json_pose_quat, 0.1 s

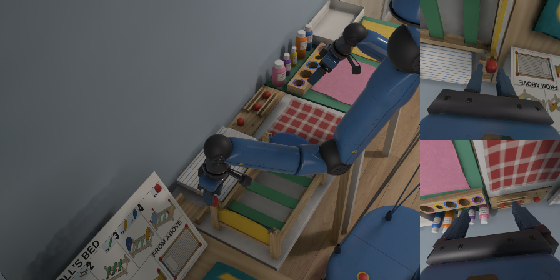R 501 -79 160, 49 9 -87, -17 99 0, 94. L 421 560 157, 17 4 -98, -18 98 1, 32. Base. Camera -254 1136 1312, 52 -46 -72, -72 -68 -9
{"right": {"position": [0.501, -0.079, 0.160], "rotation": [0.257, -0.083, 0.962, 0.023], "gripper": 0.094}, "left": {"position": [0.421, 0.560, 0.157], "rotation": [0.086, -0.088, 0.992, 0.011], "gripper": 0.032}, "base": [0.000, 0.000, 0.000]}

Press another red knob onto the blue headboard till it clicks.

{"right": {"position": [0.479, -0.096, 0.147], "rotation": [0.257, -0.087, 0.962, 0.024]}, "left": {"position": [0.433, 0.528, 0.167], "rotation": [0.094, -0.088, 0.992, 0.010]}}
